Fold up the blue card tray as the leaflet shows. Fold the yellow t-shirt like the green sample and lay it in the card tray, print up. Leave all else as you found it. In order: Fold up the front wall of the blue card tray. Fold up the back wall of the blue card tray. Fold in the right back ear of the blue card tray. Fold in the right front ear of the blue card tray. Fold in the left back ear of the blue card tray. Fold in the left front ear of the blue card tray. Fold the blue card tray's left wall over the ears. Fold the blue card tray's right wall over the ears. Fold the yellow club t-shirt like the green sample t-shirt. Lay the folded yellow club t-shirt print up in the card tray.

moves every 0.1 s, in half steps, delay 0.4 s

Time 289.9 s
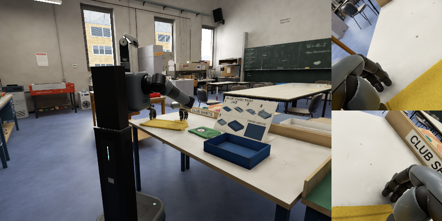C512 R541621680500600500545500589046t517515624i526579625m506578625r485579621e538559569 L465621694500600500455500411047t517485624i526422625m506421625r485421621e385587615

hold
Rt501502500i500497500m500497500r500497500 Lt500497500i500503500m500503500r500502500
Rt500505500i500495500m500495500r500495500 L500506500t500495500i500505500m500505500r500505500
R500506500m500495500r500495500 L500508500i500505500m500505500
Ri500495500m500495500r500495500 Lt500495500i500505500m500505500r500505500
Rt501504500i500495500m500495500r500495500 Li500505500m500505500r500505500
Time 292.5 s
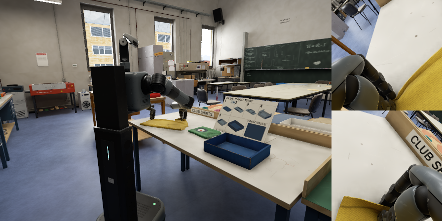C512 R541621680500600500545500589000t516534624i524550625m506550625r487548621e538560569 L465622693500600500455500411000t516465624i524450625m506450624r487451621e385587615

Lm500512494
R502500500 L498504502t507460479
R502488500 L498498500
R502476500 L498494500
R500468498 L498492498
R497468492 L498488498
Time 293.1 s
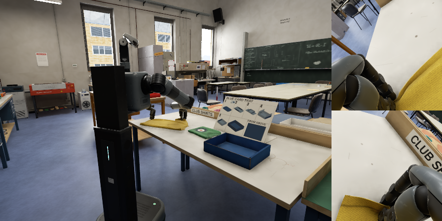C512 R541621680500600500545500589000t516537624i524550625m506550625r487548621e538560569 L465622693500600500455500411000t516464624i524451624m506451624r487452621e385587615

R495468490 L498488496
R495466486 L500488496
R492466485t507539479 L497490494
R492466479 L495488492
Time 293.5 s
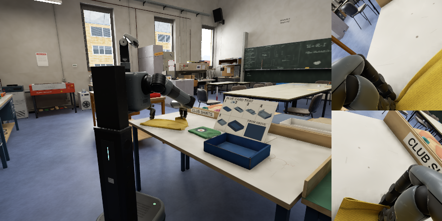C512 R541616680500600500545500589000t516537624i524550625m506550625r487548621e539559568 L465620693500600500455500411000t515464624i524451624m506451625r487452621e384587615

R487464475502500500500e520486478 L495488488502500500500
R485464469 L495488486504500498500
R484466463504500498500 L494490485504500498500
R482468462504500498500 L492488485504500498500
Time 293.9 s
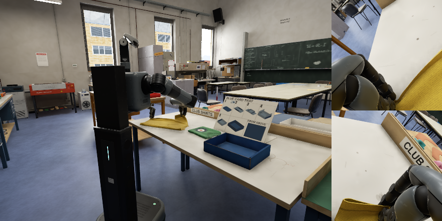C512 R539609677500600500545500589000t516537624i524550625m506550625r487548621e542557566 L464618692500600500455500411000t515464624i524451624m506451625r487452621e384587615

R480470458506500497500 L492488483506500497500
R477474454506500497500 L492490481508500497500
R476478448508500495500 L492492479508500495500
R476482446508500495500 L490494479508500495500
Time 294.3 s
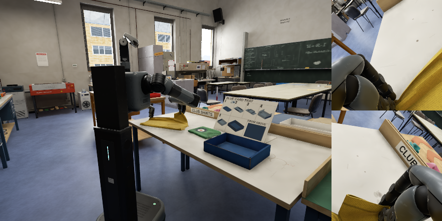C512 R536602670502600503545496589000t516537624i524550625m506550625r487548621e546555559 L463615690501600503455503411000t515464624i524451624m506451625r487452621e382588613

R474488444508500495500 L490496479510500495500
R472494445510500495500e511498451 L490496477510500495500
R472498445510500495500 L490498477510500495500
R474502444510500495500 L490500477510500495500
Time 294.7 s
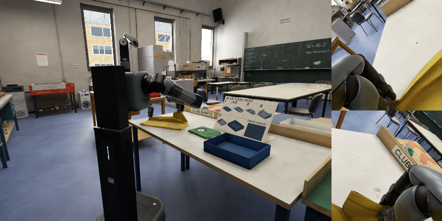C512 R531596660505600509545490589000t516537624i524550625m506550625r487548621e550555550 L461613686504600508456509411000t515464624i524451624m506451625r487452621e378589609

R474508444510500495500 L490500479512500495500
R476514448510500495500 L490502479512500495500
R477520452510500495500 L492504481510500495500
R479524454510500495500 L492506481510500495500
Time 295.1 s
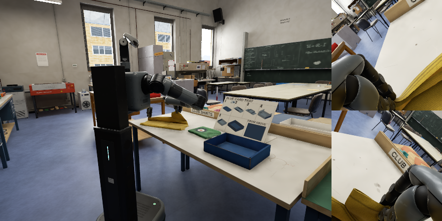C512 R525595648508598516544482588000t516537623i524550625m506550625r487548621e552555539 L459612681508599515456517412000t515464624i524451624m506451625r487452621e374591602

R480526458510502495500 L492508483512500495500
R482528464510502495500 L492508485512500495500
R483530468510500497500 L493510487510500495500
R485534471510500497500e491508471 L495510488508500495500
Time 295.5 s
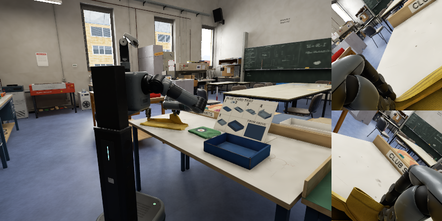C512 R520598637512597523543474587000t516537623i524550625m506550625r487548621e551558528 L457613677512597523457526413000t515464624i524451624m506451625r487452621e369592595

R490534477510500495500 L497510490508500497500
R492534481508500495500 L497510492508500497500
R492534485506500497500 L495512492508500497500
R493532489506500497500 L497510494506502497500
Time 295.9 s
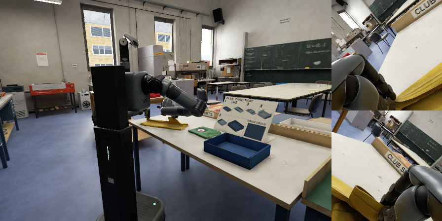C512 R516604630515594529542467585000t515537623i524550625m506550625r487548621e548561520 L456614675515594530458533415000t515463624i524451624m506451625r487452621e366592589

R497530492506500497500 L498510496504502498500
R499528494 L498508498504500498500
R498526498502500500500 L500508500
R500520498 L500506500502500498500
